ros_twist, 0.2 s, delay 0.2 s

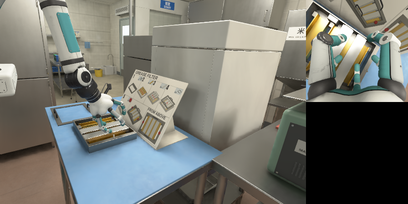R 497 -190 78, 56 11 -82, -25 -92 -29, 90, tips 0 -53 147, 50 -16 147, 31 43 147, -31 43 147, -50 -17 147. Base. Camera 221 -859 408, 56 77 -32, 82 -58 4

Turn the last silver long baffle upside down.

twist: {linear: {x: -0.011, y: 0.262, z: 0.042}, angular: {x: 0.17, y: -0.01, z: 0.67}}
gripper: {position: 0.090}
thumb: {thumb_x: 0.000, thumb_y: 0.000, thumb_z: 0.000}
index: {index_x: 0.000, index_y: 0.000, index_z: 0.000}
middle: {middle_x: 0.000, middle_y: 0.000, middle_z: 0.000}
ring: {ring_x: 0.000, ring_y: 0.000, ring_z: 0.000}
little: {little_x: 0.000, little_y: 0.000, little_z: 0.000}
cmd_vel: {linear: {x: 0.000, y: 0.000}, angular: {z: 0.00}}
